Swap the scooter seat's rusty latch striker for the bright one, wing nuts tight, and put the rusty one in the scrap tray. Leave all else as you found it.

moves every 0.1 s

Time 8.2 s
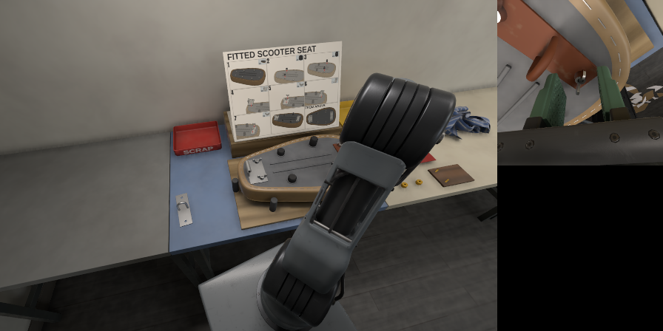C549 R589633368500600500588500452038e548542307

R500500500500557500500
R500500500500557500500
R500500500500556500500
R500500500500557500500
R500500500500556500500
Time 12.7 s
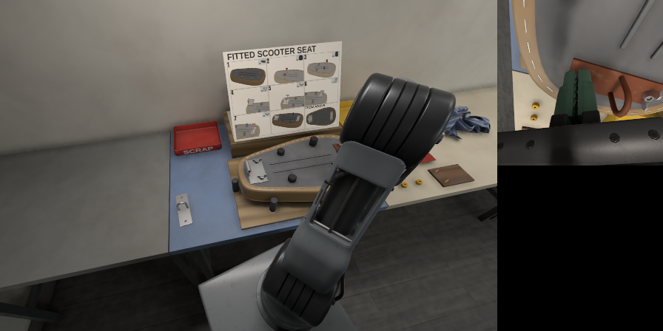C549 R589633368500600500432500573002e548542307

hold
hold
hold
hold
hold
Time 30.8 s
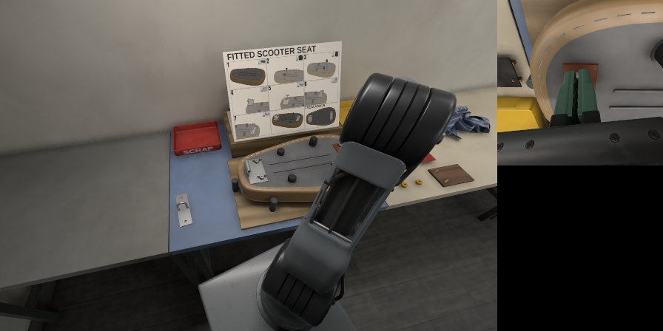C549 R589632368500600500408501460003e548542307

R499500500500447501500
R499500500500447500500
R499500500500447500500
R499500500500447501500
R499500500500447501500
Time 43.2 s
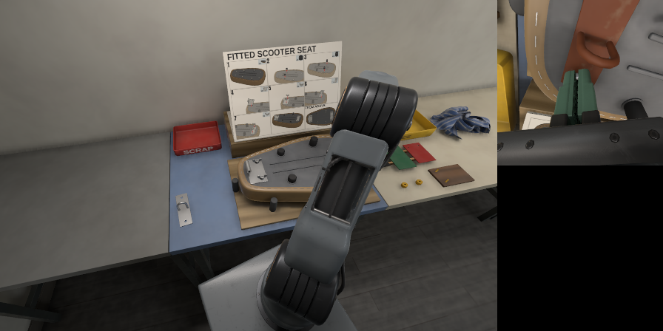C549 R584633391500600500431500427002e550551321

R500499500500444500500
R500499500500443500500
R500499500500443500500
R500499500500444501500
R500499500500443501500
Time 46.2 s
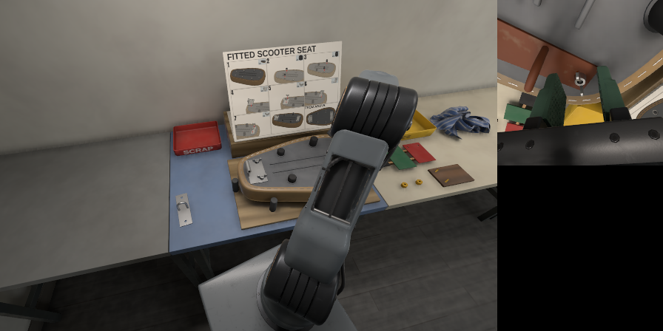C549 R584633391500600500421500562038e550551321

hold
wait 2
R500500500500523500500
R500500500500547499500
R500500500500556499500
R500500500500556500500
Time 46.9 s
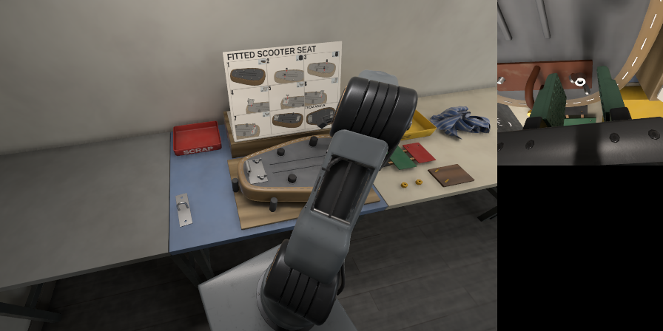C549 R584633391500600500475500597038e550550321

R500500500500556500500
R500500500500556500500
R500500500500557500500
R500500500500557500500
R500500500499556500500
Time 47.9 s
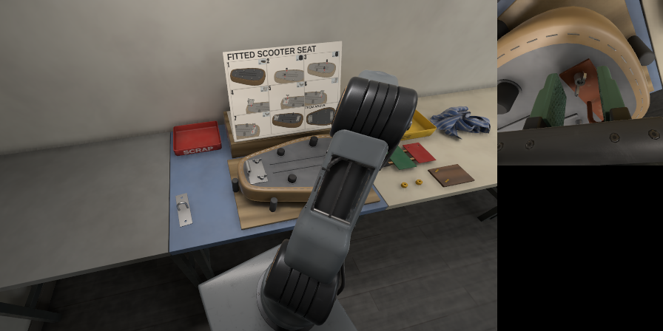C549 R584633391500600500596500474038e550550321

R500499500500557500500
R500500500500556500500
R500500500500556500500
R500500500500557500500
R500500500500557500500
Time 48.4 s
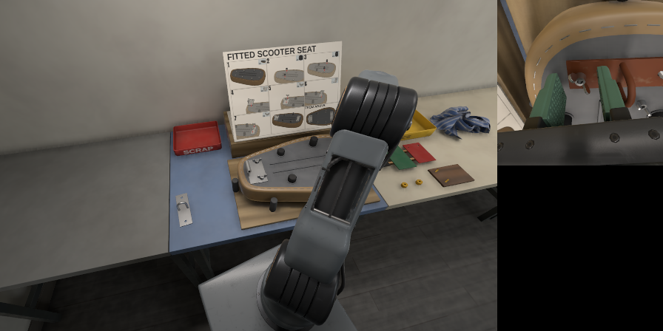C549 R584633391500600500526500403038e550550321

R500500500500556500500
R500500500500557500500
R500500500500557500500
R500500500500556500500
R500500500500557500462
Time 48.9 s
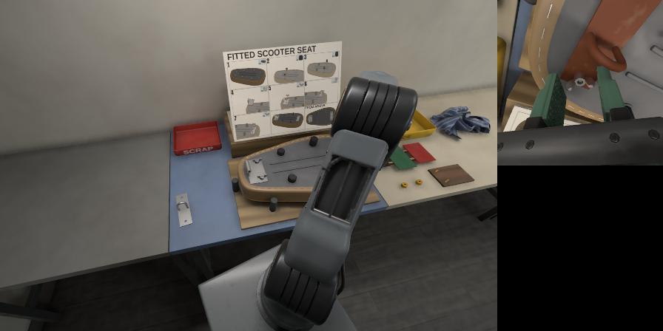C549 R584633391500600500429500429038e550551321

R500500500500557500500
R500500500500556500500
R500500500500557500500
R500499500500553500500
R500499500500533500500
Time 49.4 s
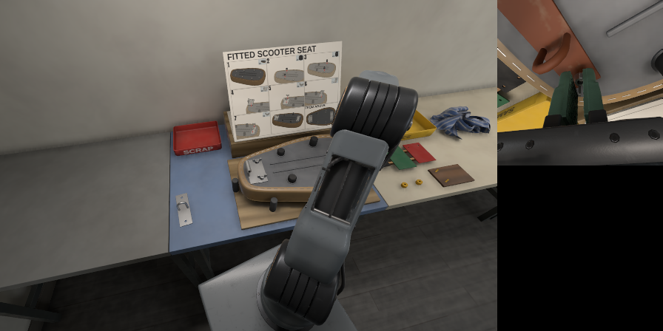C549 R584633391500600500402500520007e550550321

R500500500500509500500
R500500500500479500500
R500500500500456500500
R500500500500445500500
R500500500500443500500
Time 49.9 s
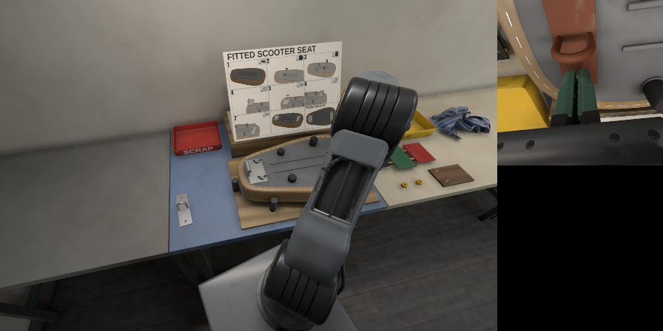C549 R584633391500600500408500462002e550551321

R500500500500443500500
R500500500501443500500
R500500500501443500500
R500500500500444500500
R500500500500443501500
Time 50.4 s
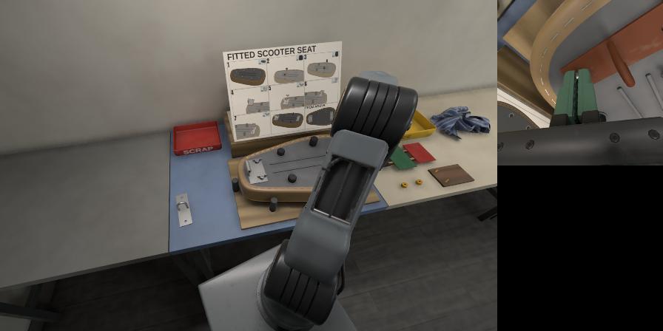C549 R584633391500600500487500401002e550550321

R500500500500443501500
R500500500500443501500
R500500499500444500500
R500500499500444500500
R500500499500443500500
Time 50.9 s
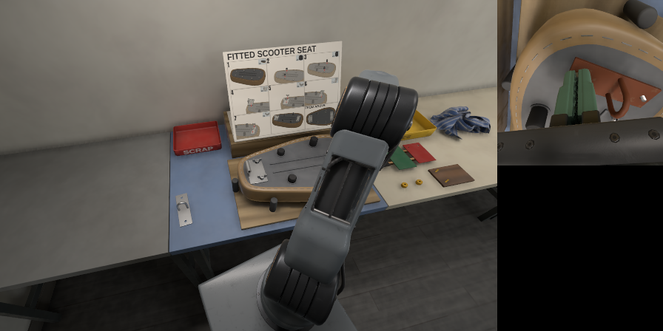C549 R584633391500600501579500439002e550550321

R500500499500443500500
R500500499500443500500
R500500499500444500500
R500500499500444500500
R500500499500443500500
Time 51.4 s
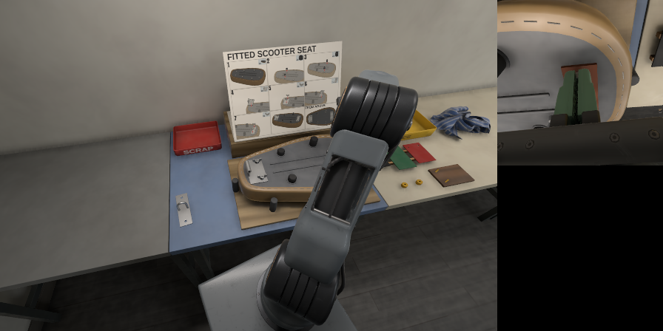C549 R584633391500600500593500538002e550550321

R500500499500443500500
R500500499500443500500
R500500499500443500500
R500500499500443500500
R500500499500443500500
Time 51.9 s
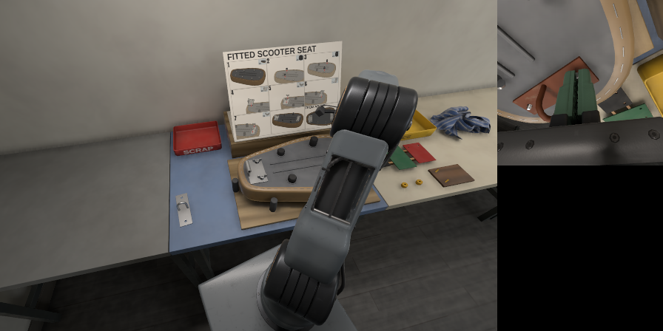C549 R584633391500600500513500599002e550550321

R500500500500443500500
R500500500500443500500
R500500500500444501500
R500500500500448501536
R500500500500467500500
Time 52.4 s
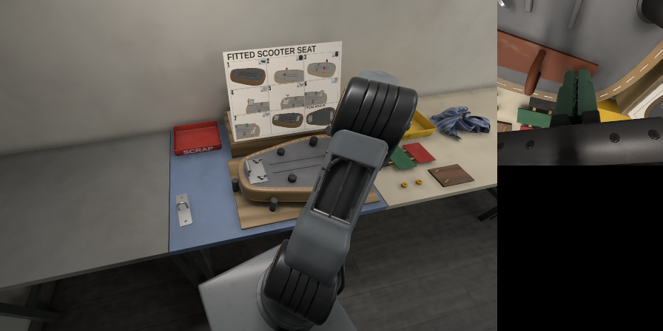C549 R584633391500600500425500566002e550550321

R500500500500487500500
hold
hold
hold
hold
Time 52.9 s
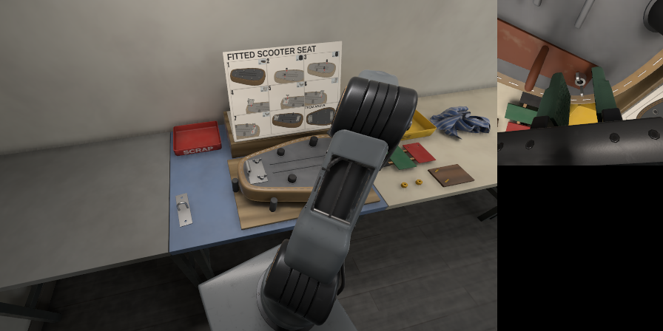C549 R584633391500600500422500562033e550550321

hold
hold
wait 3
R500500500500523500500
R500500500500546500500
R500500500500556500500
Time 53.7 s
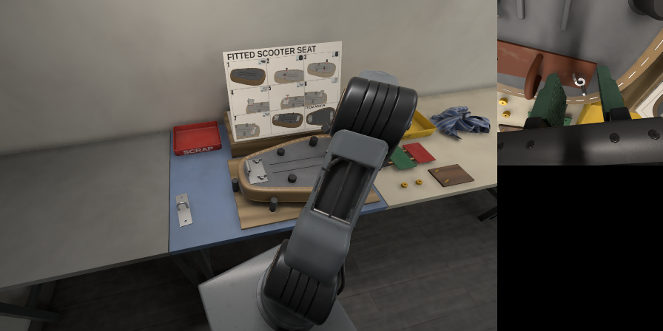C549 R584633391500600500446500584038e550550321

R500500500500556500500
R500499500500557500500
R500499500500557500500
R500500500500557500500
R500501500499557500500
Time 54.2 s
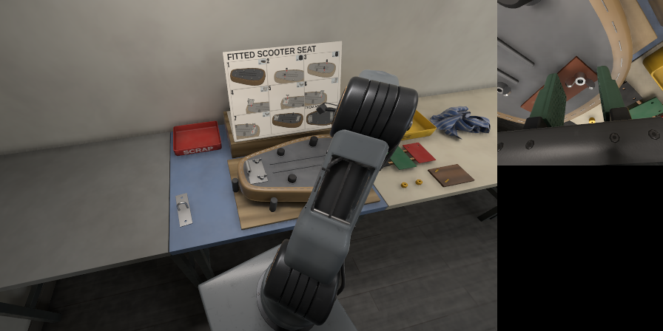C549 R584632391500600501546499589038e550550321

R500500500499556500500
R500500500500556500500
R500500500500556500500
R500500500500557500500
R500500500500557500500
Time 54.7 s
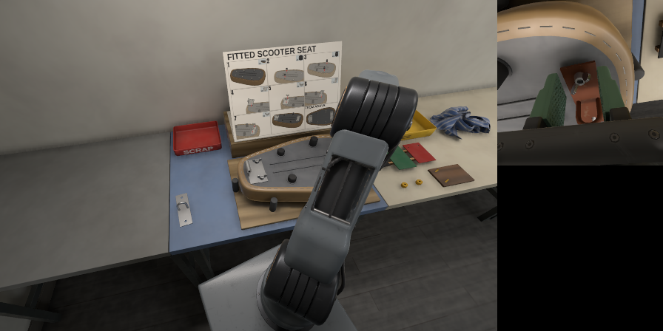C549 R584633391500600500600500505038e550550321

R500500500500557500500
R500500500500557500500
R500500500500557500500
R500500500500557500500
R500500500500556500500
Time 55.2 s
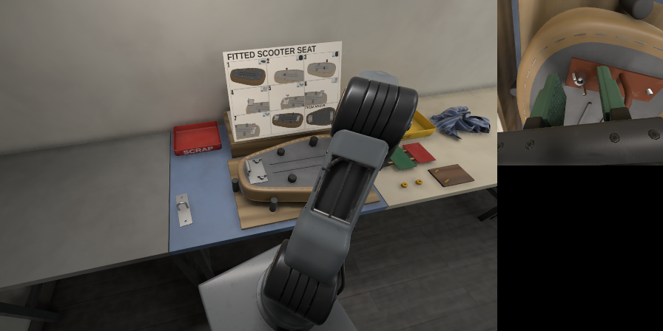C549 R584633391500600501554500416038e550550321

R500500500499556500500
R500500500500557500500
R500500500500557500500
R500499500500557500500
R500500500500556500500
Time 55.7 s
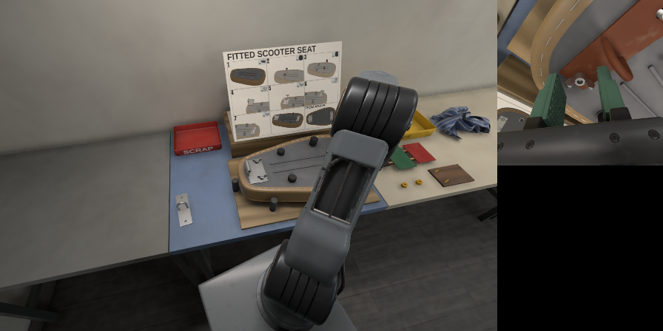C549 R584632391500600500454500411038e550550321

R500500500500556500462
R500500500500557500500
R500500500500557500500
R500500500500556500500
R500500500500553500500
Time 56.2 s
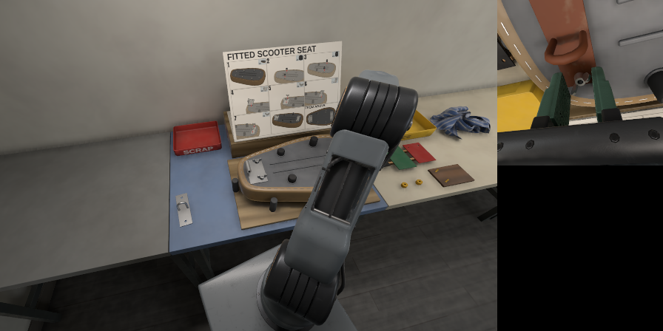C549 R584633391500600500400500495024e550550321

R500499500500533500500
R500500500500508500500
R500500500500479500500
R500500500500456500500
R500500500500445500500
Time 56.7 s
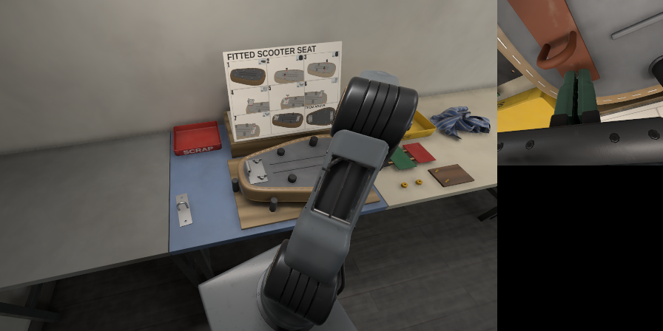C549 R584632391500600500400500492002e550550321

R500500500500443500500
R500500500500443500500
R500500500500443500500
R500500500500443500500
R500500500500443500500
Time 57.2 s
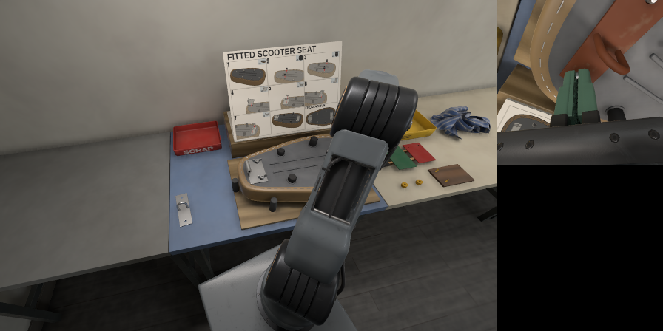C549 R584632391500600500457500410002e550550321

R500500500500443500500
R500500500500444500500
R500500500500443501500
R500500499500443501500
R500500499500443500500
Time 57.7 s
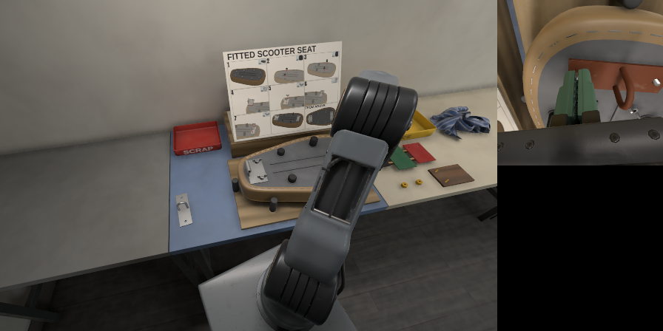C549 R584632391500600500557500418002e550550321

R500500499500443500500
R500500499500443500500
R500500499500443500500
R500500499500443500500
R500500499500443500500
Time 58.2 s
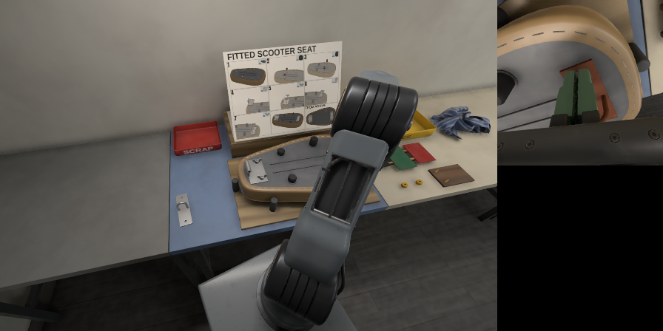C549 R584632391500600500600500508002e550550321

R500500499500443500500
R500500499500443500500
R500500499500444500500
R500500499500444500500
R500500499500443500500
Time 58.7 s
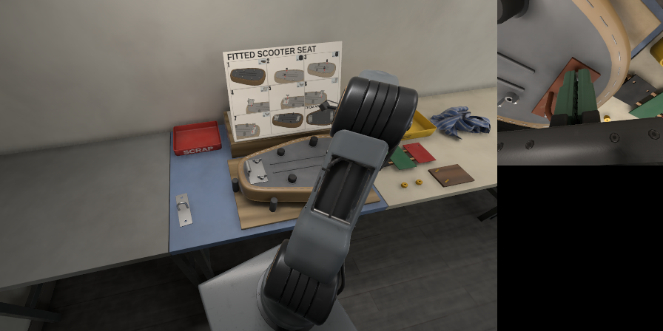C549 R584632391500600500544500590002e550550321

R500500499500443500500
R500500499500443500500
R500500500500443500500
R500500500500443500500
R500499500500447500536
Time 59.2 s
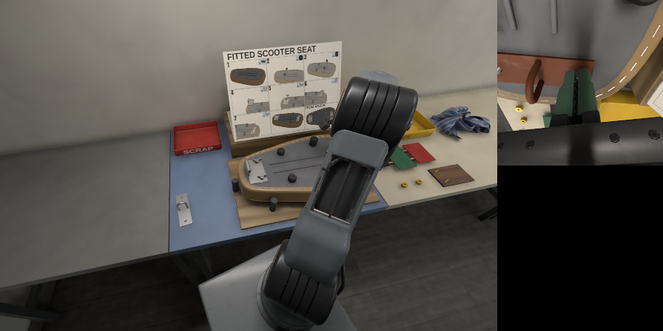C549 R584632391500600500443500582002e550550321

R500500500500467500500
R500500500500488500500
hold
hold
hold
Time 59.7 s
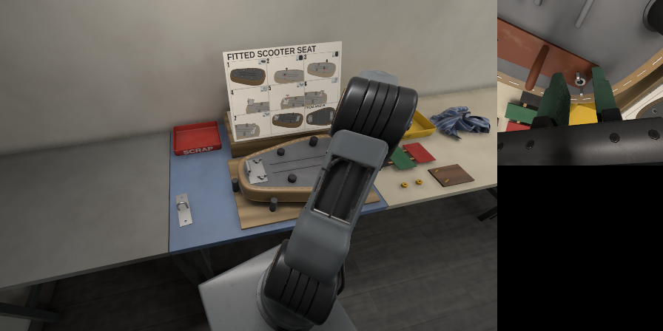C549 R584632391500600500422500562033e550550321

hold
hold
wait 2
R500499500500521500500
R500499500500543500500
R500500500500552500500
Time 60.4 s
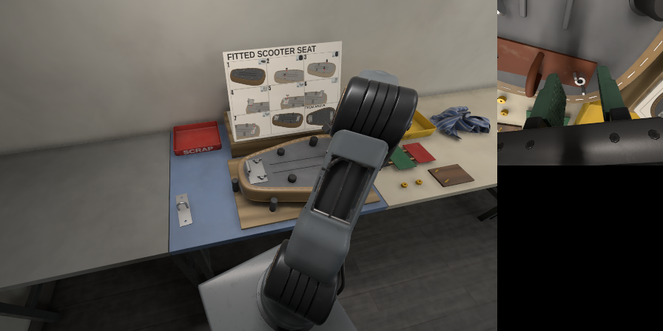C549 R584632391500600500444500583038e550550321

R500500500500552500500
R500500500500552500500
R500500500500553500500
R500500500500552500500
R500500500500552500500
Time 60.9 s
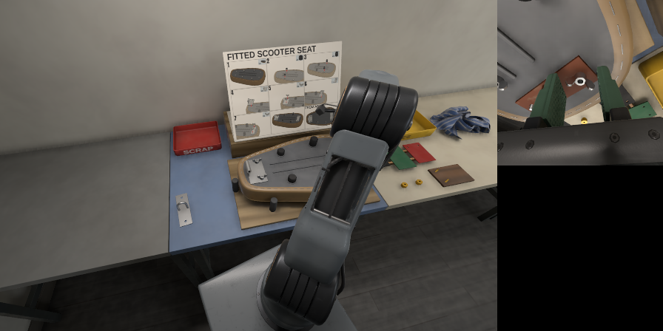C549 R584632391500600501536499593038e550550321

R500500499499553500500
R500500499499553500462
R500500500500553500500
R500500501500553500500
R500500500500552500500
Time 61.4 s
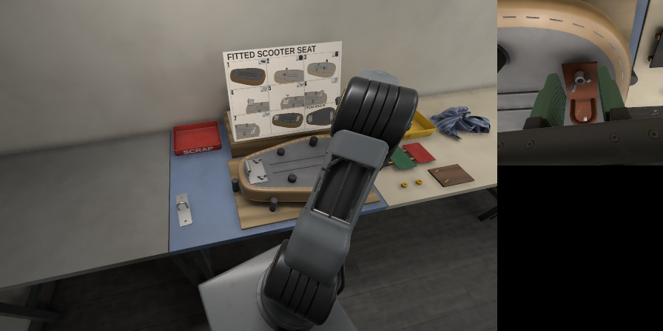C549 R584632391500600500597500522037e550550321

R500500500500549500500
R500500500500531500500
R500500500500508500500
R500500500500481500500
R500500500500460500500
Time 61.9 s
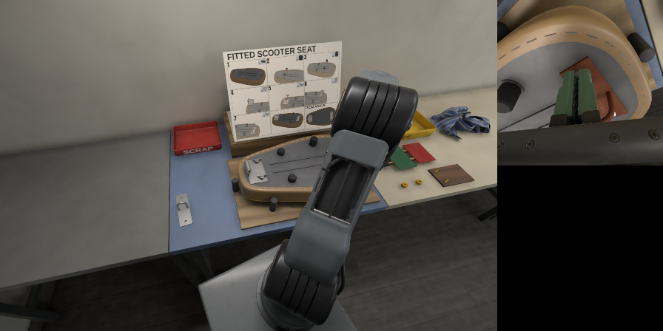C549 R584632391500600500598500480003e550550321

R500500500500451500500
R500500500500449500500
R500500500500449500500
R500499500500449500500
R500499500500450500500
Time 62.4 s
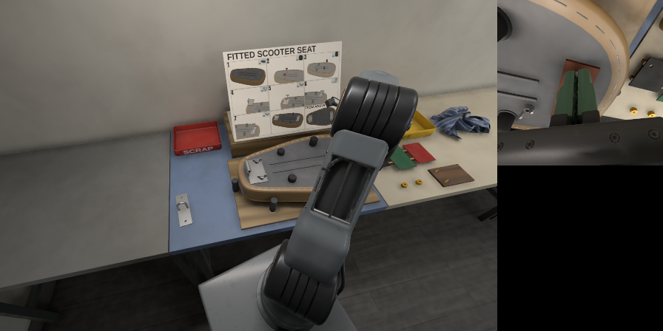C549 R584632391500600500570500572002e550550321

R499499500500450500500
R499499500500449501500
R499499500500450501500
R499499499501450501500
R499499499501449501500
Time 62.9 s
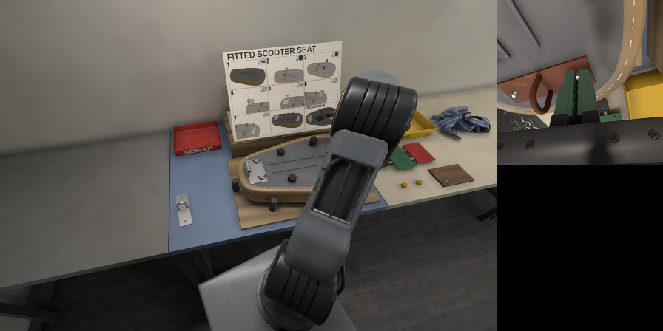C549 R584632391500600500485500599002e550550321

R499499499500449500500
R499499499500453500500
R500498499500471501500
R500497499500490501500
R500497499
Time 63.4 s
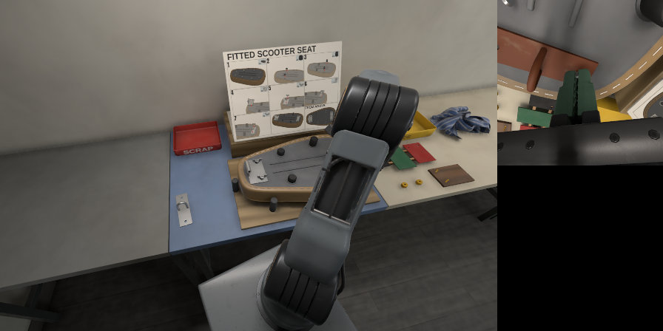C549 R584631391500600500429499570002e550550320

hold
hold
hold
R500496500
R499493500500502500500
R496491499500516500500
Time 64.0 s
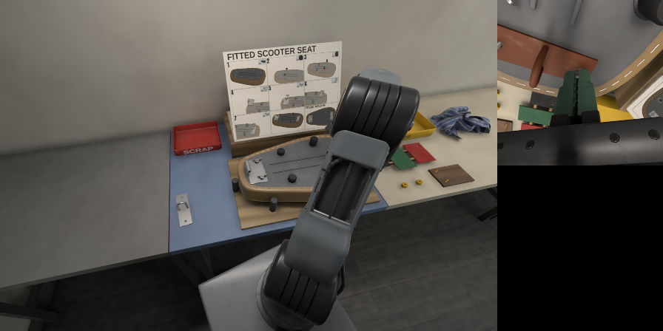C549 R584630391500600501430499571002e549550320

R492492498499531500500
R487495496499539500500
R484499495499540500500
R482500494500540500500
R482501494500540500500
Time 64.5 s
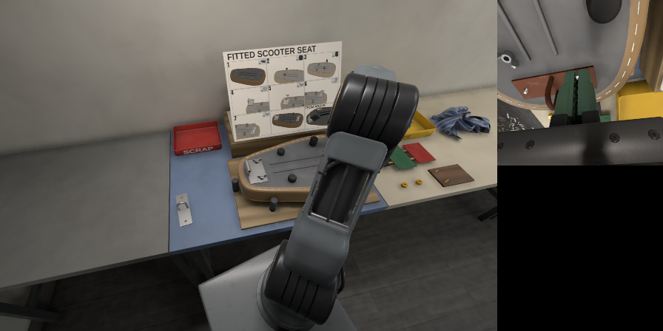C549 R577628388500600500489500599002e546546317

R484502494500540500500
R486505495499540500500
R490509497499540500500
R496514499500537500500
R499514500500523500500
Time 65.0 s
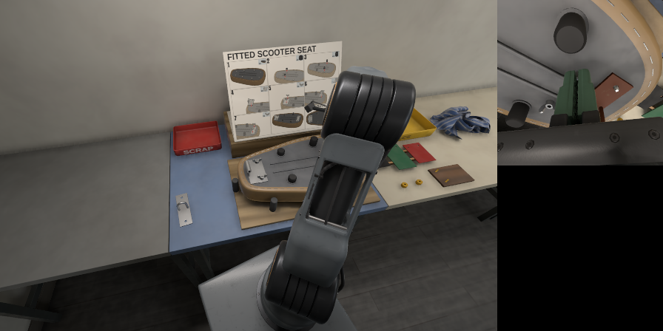C549 R571631386500600500557500582002e543545316

R500510500500509500522
R500505500
hold
R500500500
hold
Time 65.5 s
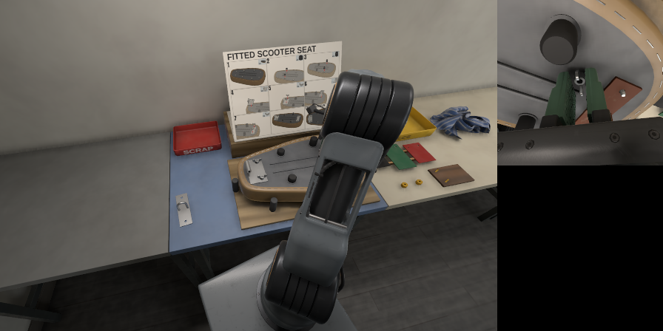C549 R571634386500600500564500577020e544546317

hold
hold
hold
R500486500500495500500
R501473500500488500500
R504467498500476500500
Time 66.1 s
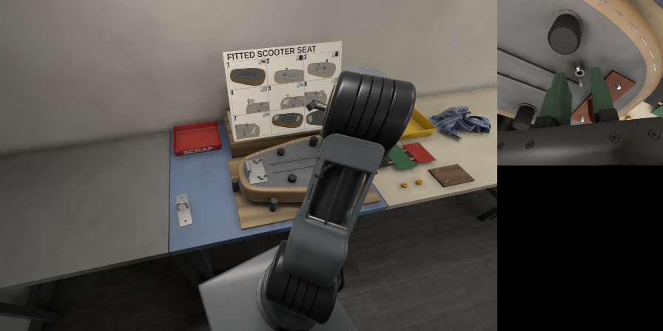C549 R571629386500600500557500582024e543545315

R510470496500464500500
R521480491500459500500
R531491486500459500500
R532498486500464500500
R526500488500471500500
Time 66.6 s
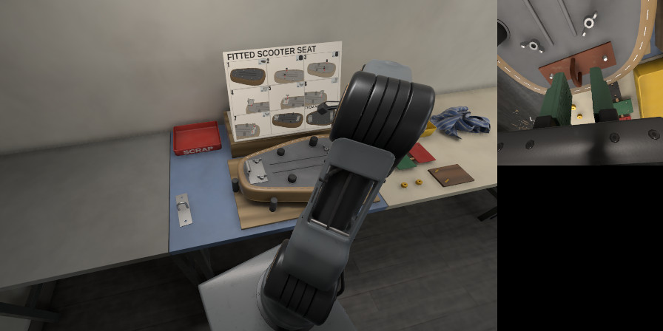C549 R583620381500600500493500600024e545543310

R514500493500483500500
hold
hold
R500500500
R500501500
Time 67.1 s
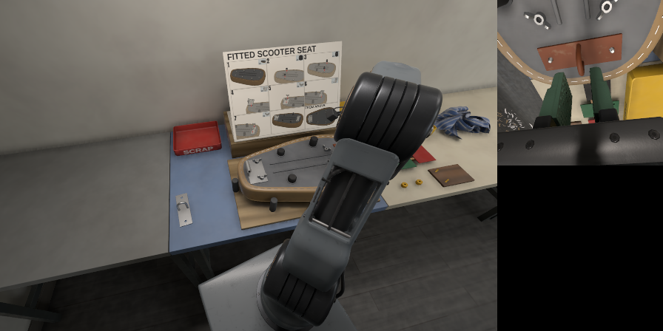C549 R587620379500600500478500597024e547543310

R500508501
R500517501
R501521500
R500521500500500500476
R500519500
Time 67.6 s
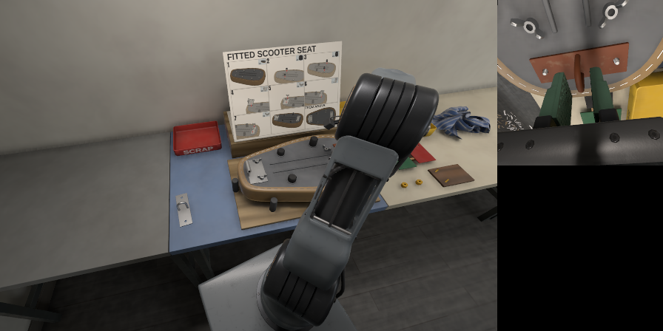C549 R587629380500600500478500598024e548545312

R500518500
R500511500
hold
hold
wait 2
R500494500
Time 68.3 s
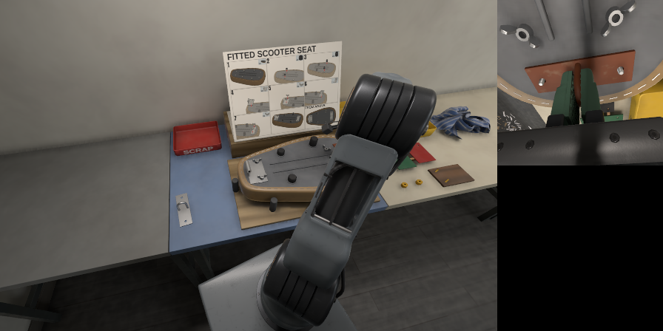C549 R587632380500600500478500598007e549546314

R500488500
R500482500
R498478500
R490471500500503500500
R480468499500506500500
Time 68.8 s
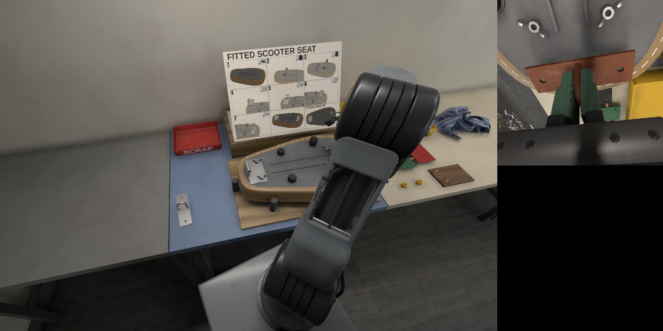C549 R585623380500600500480500598007e546543310

R465478498500509500500
R452492497499512500500
R446499497499514500500
R446499497500515501500
R446499497500515501500
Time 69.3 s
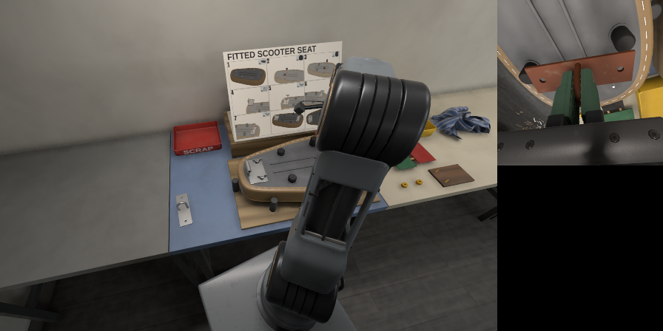C549 R564617378501600500499500600007e536538303

R446500497500514500500
R446500498500514500500
R446500497500514501500
R446500497500515501500
R446500497500515500500
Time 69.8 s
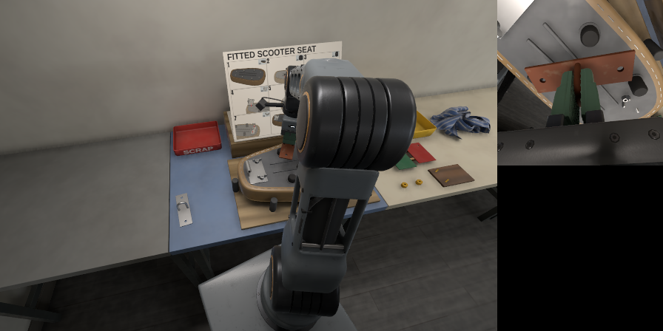C549 R532617377500600500528500596007e529536298

R446499498500514500500
R445500498500514501500
R445500498500515501500
R446500498500515500500
R446501500500515500500
